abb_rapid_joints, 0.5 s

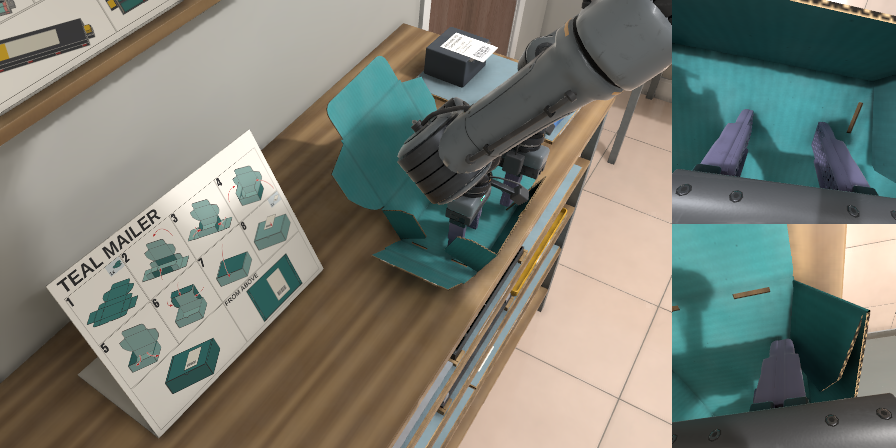R joints 19 35 -73 93 -44 -42 23, 255 -96 884, -1 21 -98, -100 -2 0, 0. L joints 37 12 -93 72 -55 -43 139, 292 21 865, 0 0 -100, -2 100 0, 60. Torso joints 700. Base. Camera -25 941 1872, 38 -58 -72, -84 -55 -1
T_ROB_R: MoveAbsJ [19.1,34.7,-73.1,93.1,-43.9,-41.9,22.6], vmax, fine, tool0;
T_ROB_R: g_MoveTo 0.0;
T_ROB_L: MoveAbsJ [37.1,12.0,-93.0,72.4,-54.6,-42.9,138.6], vmax, fine, tool0;
T_ROB_L: g_MoveTo 60.2;
Set_torso [699.7];
Set_base [0.0,0.0,0.0];

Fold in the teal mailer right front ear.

T_ROB_R: MoveAbsJ [19.3,44.7,-69.7,96.4,-44.3,-32.5,19.6], vmax, fine, tool0;
T_ROB_R: g_MoveTo 0.3;
T_ROB_L: MoveAbsJ [37.0,11.9,-93.4,71.4,-53.3,-42.4,137.6], vmax, fine, tool0;
Set_base [-0.1,0.0,0.0];
